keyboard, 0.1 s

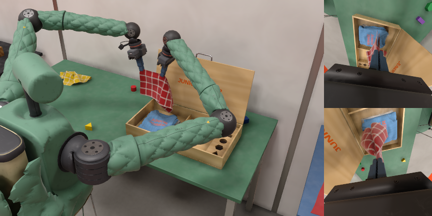R 3 827 1537, -21 97 12, -49 0 -87, 2. L -112 827 1601, 21 97 -12, 49 0 87, 2. Base. Camera 1172, 0 56 83, 100 0 0

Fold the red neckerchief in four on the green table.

R> a12 f3 w9 z3 L> a12 f3 w9 z2
